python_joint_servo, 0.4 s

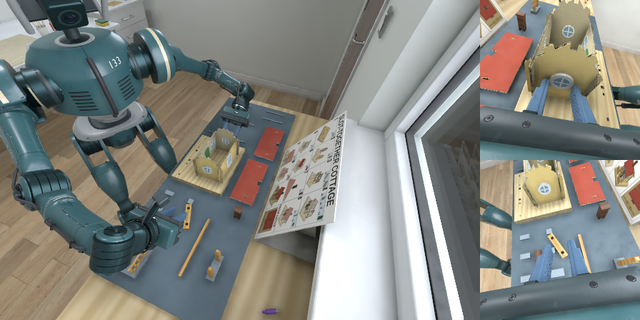R joints 70 3 -31 43 80 -108 97, 558 -19 149, -33 63 -70, 89 46 0, 26. L joints -29 54 28 118 -69 65 -62, 363 305 84, 41 -76 -50, -88 -47 0, 36. Torso joints 296. Base. Camera 844 -77 679, -47 45 -76, 65 76 5
right.servo_j([1.225, 0.056, -0.548, 0.752, 1.389, -1.882, 1.686])
right.gripper.move(0.026)
left.servo_j([-0.507, 0.945, 0.496, 2.056, -1.213, 1.139, -1.082])
left.gripper.move(0.036)
torso.move(0.296)
base.move(0.000, 0.000, 0.000)

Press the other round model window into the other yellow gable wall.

right.servo_j([1.226, 0.056, -0.548, 0.752, 1.389, -1.882, 1.685])
left.servo_j([-0.503, 0.947, 0.491, 2.057, -1.213, 1.136, -1.080])
left.gripper.move(0.031)
